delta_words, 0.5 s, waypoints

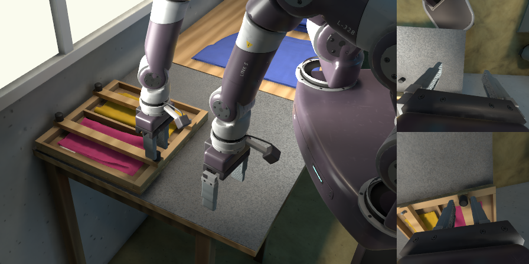R -84 768 875, -1 100 0, -52 0 -85, 37. L 71 707 684, 0 100 0, -60 0 -80, 94. Base. Camera 849, 2 63 77, 100 -2 0

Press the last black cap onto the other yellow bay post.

R right 125 up 13 away 152 ccw 1 L right 0 B500500500
